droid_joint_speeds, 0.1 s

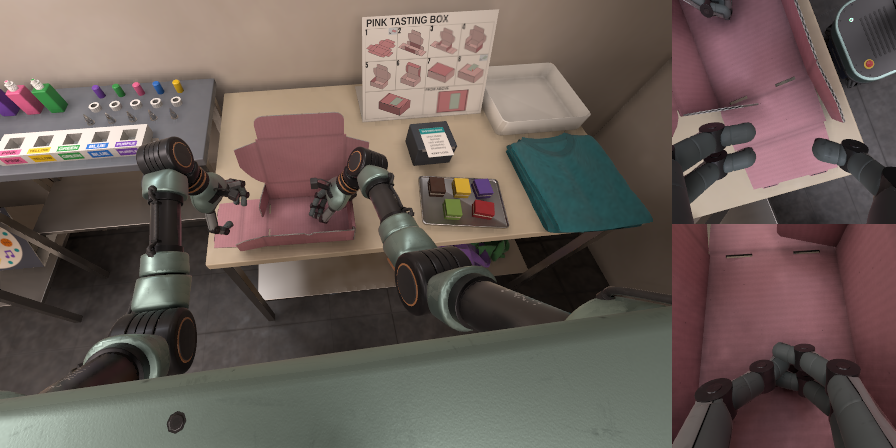R joints 30 -11 51 24 -76 3, 565 -9 18, 4 54 -84, 100 -6 1, 0, tips 0 -4 143, 12 -2 144, -12 -3 138. L joints 22 2 83 18 -102 -23, 537 187 96, 4 -28 -96, -89 43 -16, 45, tips 0 32 129, 12 -30 131, -12 -30 131. Torso joints 803. Base. Camera 113 -7 747, 49 -6 -87, -13 -99 0

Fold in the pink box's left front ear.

[-0.01, 0.00, 0.01, 0.00, 0.00, 0.00, 1.00, 0.000, 0.000, 0.000, 0.000, 0.000, 0.000, 0.000, 0.000, 0.000, -0.27, 0.04, 0.21, 0.16, -0.08, 1.36, 0.64, 0.000, 0.000, 0.000, 0.000, 0.000, 0.000, 0.000, 0.000, 0.000, 0.000, 0.000, 0.000, 0.00]
